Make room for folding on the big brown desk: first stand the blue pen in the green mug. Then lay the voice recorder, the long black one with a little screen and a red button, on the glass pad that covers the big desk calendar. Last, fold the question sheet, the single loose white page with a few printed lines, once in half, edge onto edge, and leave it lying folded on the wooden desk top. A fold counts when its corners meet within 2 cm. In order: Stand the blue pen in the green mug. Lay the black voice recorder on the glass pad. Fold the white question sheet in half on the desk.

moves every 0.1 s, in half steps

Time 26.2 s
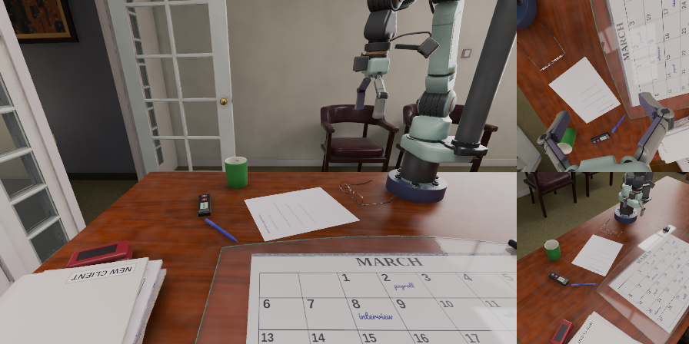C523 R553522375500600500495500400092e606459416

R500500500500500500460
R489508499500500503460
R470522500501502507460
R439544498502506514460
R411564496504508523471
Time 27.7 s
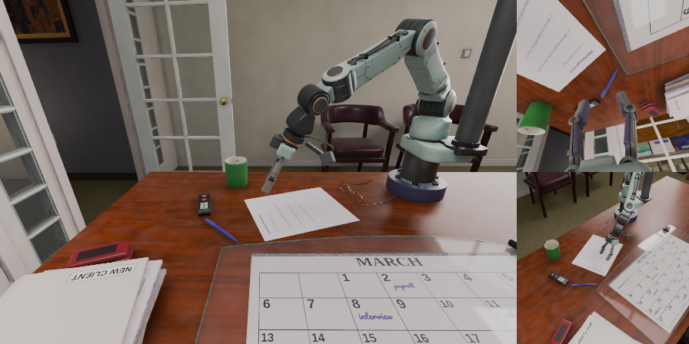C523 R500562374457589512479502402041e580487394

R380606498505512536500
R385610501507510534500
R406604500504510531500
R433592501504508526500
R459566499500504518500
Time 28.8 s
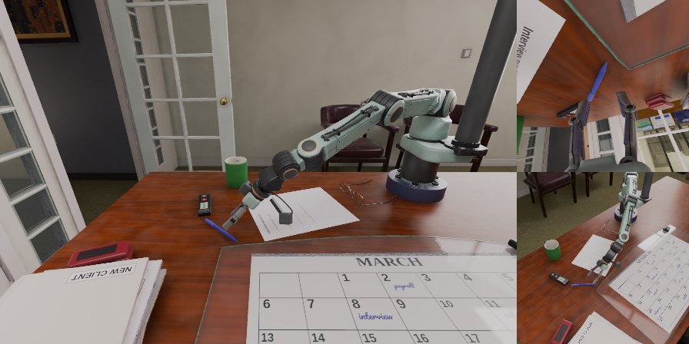C523 R480584374439577519471500404041e569522390

R491528502
R490542504
R491550502
R496546501
R499538501
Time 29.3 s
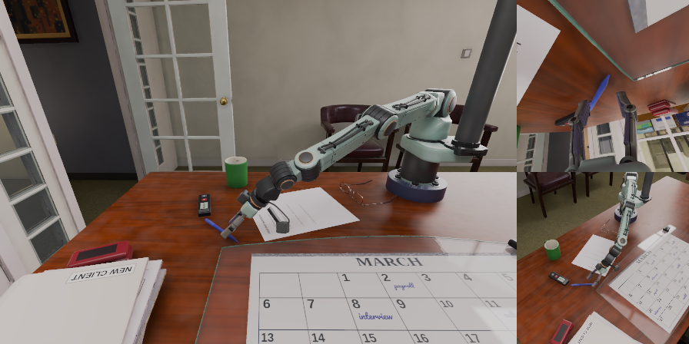C523 R479591374439577519471500404041e567532392

R508524509
R519512518
R532504527
R542500532
R543500534500500500500
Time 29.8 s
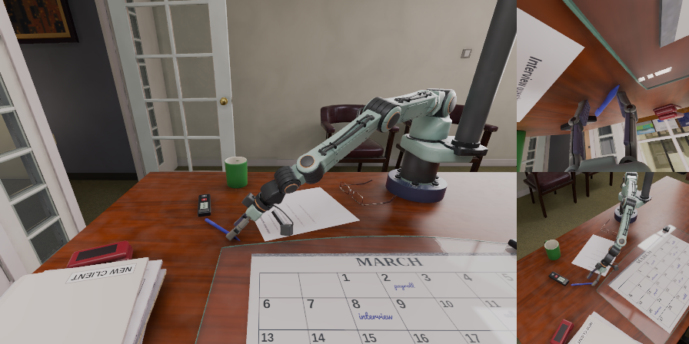C523 R482594378438577519471500404041e568524391

R539500529
R526500523
hold
R505500506
hold
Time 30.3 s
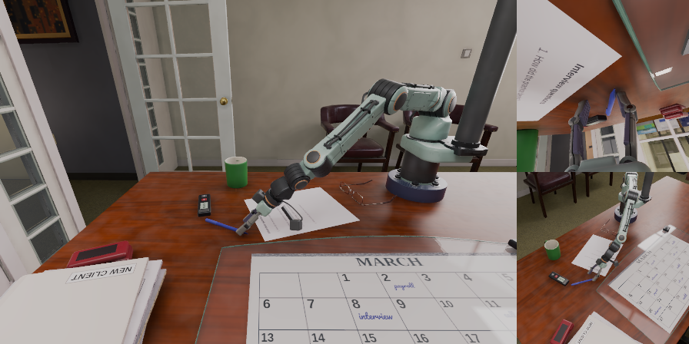C523 R487594382438577519471500404041e569516390

hold
hold
R500500500500500500460
hold
hold
hold
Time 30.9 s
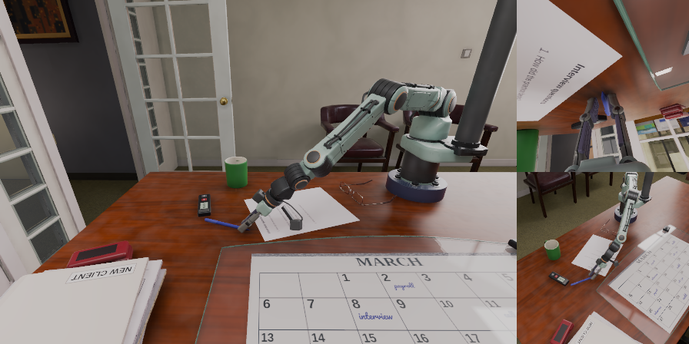C523 R487594382439577519471500404008e569516390

hold
hold
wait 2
R505480503496504498500
R511456506490508498500
R512418516479518495500
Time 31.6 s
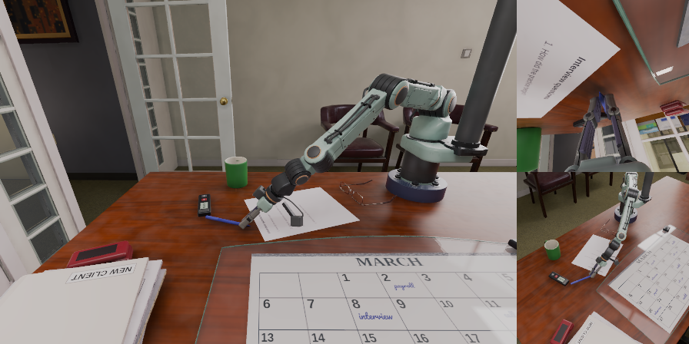C523 R488591382439577518469498405008e569513391

R508394530469528493500
R493386546458536489500
R474392564450544486500
R456408574444548486500
R444422582441550485500
